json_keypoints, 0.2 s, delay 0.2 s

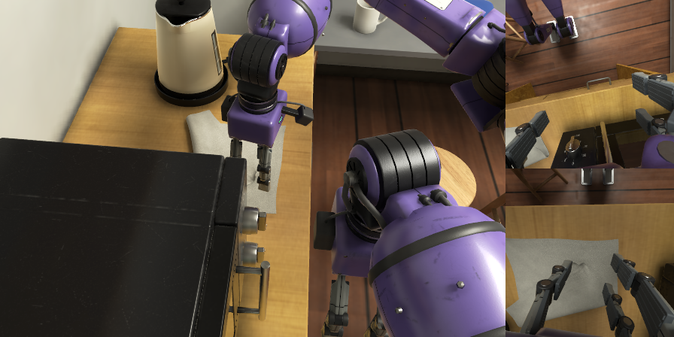R 556 -71 73, -1 -1 -100, 23 97 -1, 60. L 406 210 167, 0 0 -100, 0 100 0, 128. Camera 515 506 756, 5 -64 -77, -100 -10 1
{"right": {"points": [556.8, -69.3, 193.4, 546.7, -109.4, 73.8, 565.1, -31.6, 72.9]}, "left": {"points": [405.9, 209.6, 286.8, 405.8, 283.6, 166.8, 406.0, 135.6, 166.9]}}

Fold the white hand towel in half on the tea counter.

{"right": {"points": [568.4, -77.2, 194.4, 537.9, -110.0, 76.2, 590.0, -49.5, 72.9]}, "left": {"points": [405.6, 209.5, 286.8, 405.5, 283.5, 166.8, 405.7, 135.5, 166.8]}}
